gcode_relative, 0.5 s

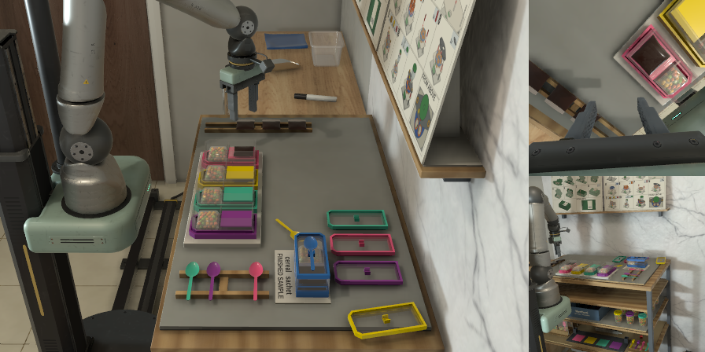R 392 155 117, 0 0 -100, -66 -75 0, 58. Base. Camera 458 -1236 799, -1 85 -53, 100 1 0

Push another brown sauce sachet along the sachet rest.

G91 G1 X-1.8 Y76.7 Z-5.3 A0.0 B0.1 C-35.6 S57.7
